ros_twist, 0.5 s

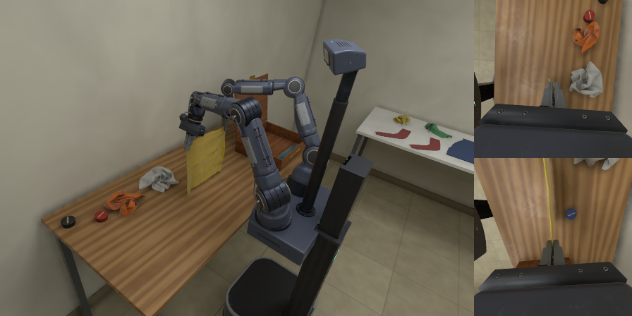R 525 -79 302, 0 0 -100, 100 1 0, 2. L 524 202 304, 0 34 -94, 100 0 0, 2. Base. Camera -261 1013 1006, 44 -71 -55, -80 -59 11

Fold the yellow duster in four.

right_twist: {linear: {x: 0.013, y: 0.006, z: -0.036}, angular: {x: 0.00, y: 0.02, z: 0.00}}
right_gripper: {position: 0.000}
left_twist: {linear: {x: 0.014, y: -0.008, z: -0.036}, angular: {x: 0.00, y: 0.00, z: 0.02}}
left_gripper: {position: 0.000}
cmd_vel: {linear: {x: 0.000, y: 0.000}, angular: {z: 0.000}}
